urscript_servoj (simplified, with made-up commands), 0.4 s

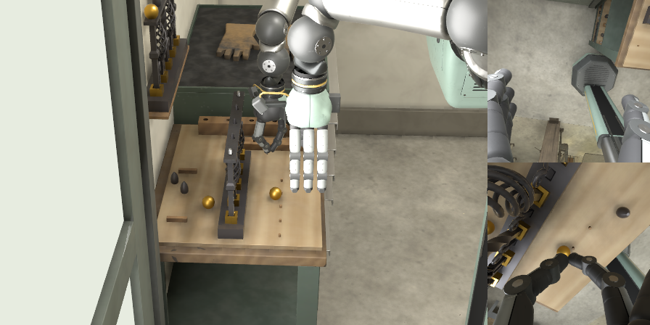R joints 97 33 -124 109 -59 -5 -55, 471 -174 997, 2 0 -100, -78 -62 -2, 0, tips 0 -9 145, 23 102 129, 0 6 147, -23 102 129. L joints 155 58 -142 127 -78 28 -123, 409 339 1268, 0 0 -100, 0 -100 0, 126, tips 0 76 145, 23 -74 147, 0 -74 147, -23 -74 147. Torso joints 921. Base. Camera 479 1578 2025, 3 -85 -52, -100 -3 -1
right: servoj([1.6867, 0.5759, -2.1657, 1.8963, -1.0225, -0.0934, -0.9679])
right: rq_move(255)
right: set_thumb([0.000, -0.009, 0.145])
right: set_index([0.023, 0.102, 0.129])
right: set_middle([0.000, 0.006, 0.147])
right: set_ring([-0.023, 0.102, 0.129])
left: servoj([2.6992, 1.0052, -2.4767, 2.2130, -1.3628, 0.4859, -2.1425])
left: rq_move(0)
left: set_thumb([0.000, 0.076, 0.145])
left: set_index([0.023, -0.074, 0.147])
left: set_middle([0.000, -0.074, 0.147])
left: set_ring([-0.023, -0.074, 0.147])
set_torso([0.921])
set_base([0.000, 0.000, 0.0000])

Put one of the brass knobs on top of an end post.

right: servoj([1.5623, 0.5034, -2.1203, 1.8220, -1.0272, -0.1541, -0.6327])
right: rq_move(205)
right: set_thumb([0.000, -0.023, 0.145])
right: set_index([0.023, 0.103, 0.129])
right: set_middle([0.000, 0.022, 0.146])
right: set_ring([-0.023, 0.103, 0.129])
left: servoj([2.6983, 1.0046, -2.4768, 2.2116, -1.3625, 0.4858, -2.1432])
set_base([0.000, 0.000, -0.0003])
